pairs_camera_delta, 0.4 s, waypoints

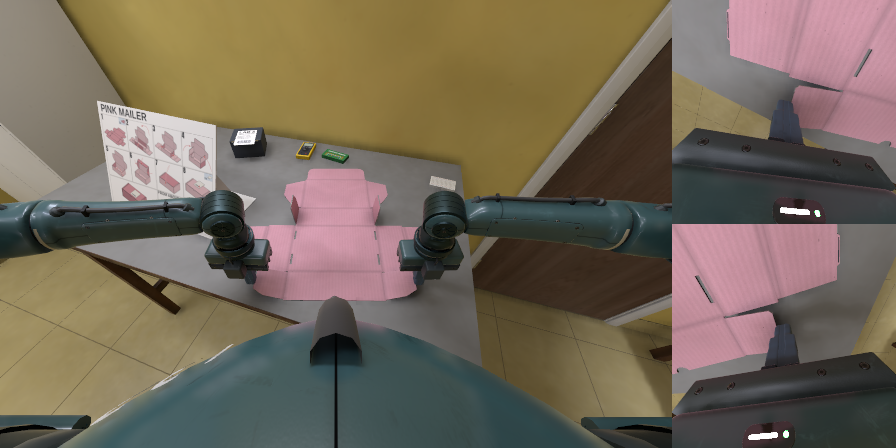R 190 126 515, 8 67 74, 100 -4 -8, 0. L -196 124 515, -7 67 74, 100 5 5, 0. Base. Head 0 48. Camera 1340, 0 -67 -74

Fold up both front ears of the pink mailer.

R: position x=+4 y=-7 z=-8 rotation rx=-0.1 ry=-2.1 rz=+1.6 | L: position x=-4 y=-7 z=-8 rotation rx=+0.0 ry=+2.1 rz=-1.5 | base forward=+0 left=+0 turn_left=+0.0
